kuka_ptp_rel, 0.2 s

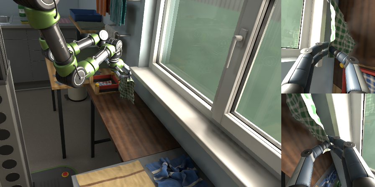R joints -38 16 90 2 -98 46, 567 95 247, 70 1 -71, 70 -18 69, 0, tips 0 -1 144, 12 3 146, -12 3 148. L joints 21 5 100 24 -108 -35, 566 253 247, 65 -51 -57, -66 0 -75, 0, tips 0 10 146, 12 -6 147, -12 -5 148. Torso joints 779. Base. Camera 63 -1060 822, 41 78 -48, 91 -41 10

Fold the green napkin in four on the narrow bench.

R: PTP_REL {A1 -0.51, A2 -1.72, A3 0.36, A4 0.49, A5 1.39, A6 0.13}
L: PTP_REL {A1 0.40, A2 -1.56, A3 0.00, A4 -0.58, A5 1.01, A6 -0.78}
